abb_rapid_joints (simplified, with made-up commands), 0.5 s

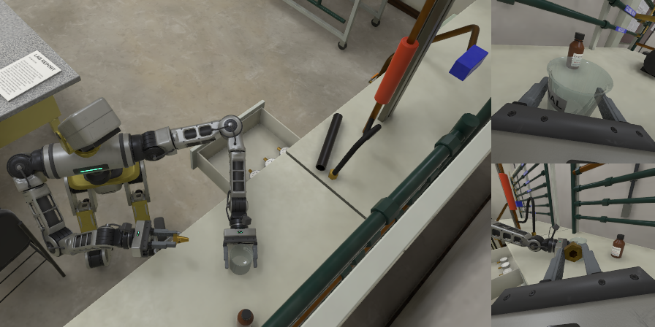R joints 49 -11 -41 95 -126 46 -26, 440 236 360, 24 97 0, 95 -23 21, 32. L joints 1 102 -23 105 -82 -12 -1, 531 447 246, 96 -18 -21, -18 -98 0, 86. Torso joints 330. Camera 1014 230 1617, -53 20 -82, 25 97 8
T_ROB_R: MoveAbsJ [49.1,-11.2,-41.1,94.6,-125.6,46.2,-26.2], v10, fine, tool0;
T_ROB_R: g_MoveTo 32.4;
T_ROB_L: MoveAbsJ [0.7,102.4,-22.6,105.0,-81.5,-12.1,-1.3], v10, fine, tool0;
T_ROB_L: g_MoveTo 86.0;
Set_torso [330.0];

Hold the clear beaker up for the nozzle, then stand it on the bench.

T_ROB_R: MoveAbsJ [49.0,-11.2,-41.1,94.6,-125.6,46.1,-26.3], v10, fine, tool0;
T_ROB_R: g_MoveTo 27.4;
T_ROB_L: MoveAbsJ [0.6,102.1,-22.1,104.8,-81.5,-11.7,-1.5], v10, fine, tool0;
T_ROB_L: g_MoveTo 83.9;
